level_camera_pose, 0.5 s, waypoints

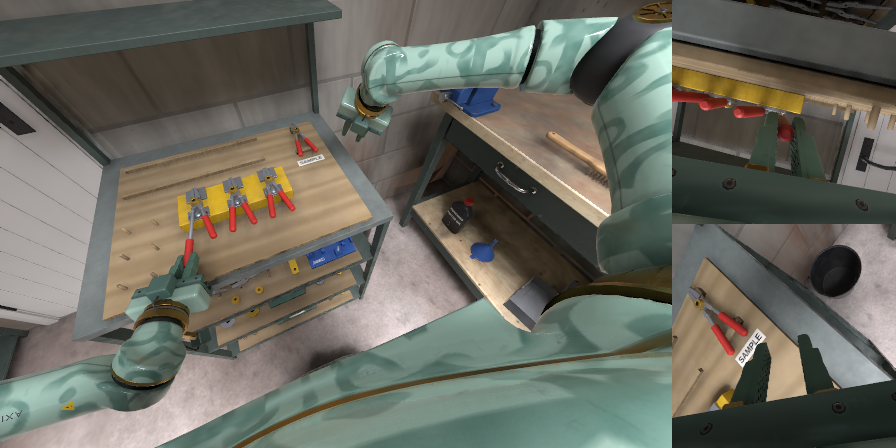R 43 357 524, -21 87 45, 93 33 -20, 29. L -309 431 196, -24 33 91, -97 1 -26, 14. Base. Camera 483, 0 83 56, 100 0 0
R511589381479587545593533480029 L423608299476533591403501474014 B500500500

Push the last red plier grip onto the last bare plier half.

L419607311477534591403501475000
